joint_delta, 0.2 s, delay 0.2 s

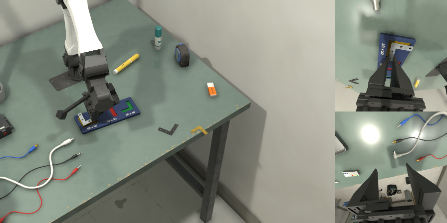R joints 0 20 80 75 88 0, 399 -292 121, 8 4 -100, 0 100 4, 75. L joints 14 3 123 62 100 97, 287 229 27, -9 20 -98, -99 12 12, 11. Camera 1311 -261 1280, -54 41 -73, 58 81 4

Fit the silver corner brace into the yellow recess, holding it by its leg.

L502504501494500504490
